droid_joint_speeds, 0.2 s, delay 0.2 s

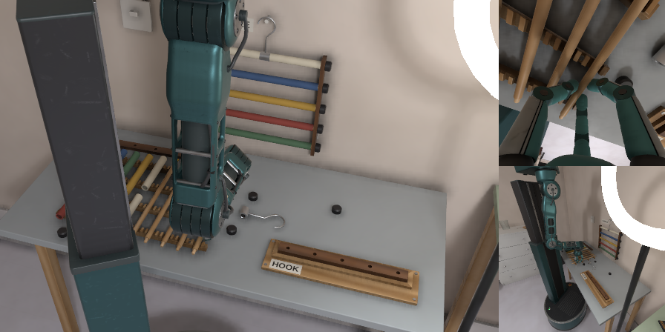R joints -60 -17 93 41 -78 84, 108 195 747, 0 0 -100, 84 -54 0, 16, tips 0 -14 155, 15 9 154, -15 8 153. Torso joints 775. Base. Camera -82 -745 1759, 23 73 -64, 96 -29 2

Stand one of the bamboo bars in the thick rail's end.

[0.03, -0.10, 0.45, -0.04, -0.28, 0.22, 1.00, 0.000, 0.000, 0.000, 0.000, 0.000, 0.000, 0.000, 0.000, 0.000, 0.000, 0.000, 0.000, 0.00]
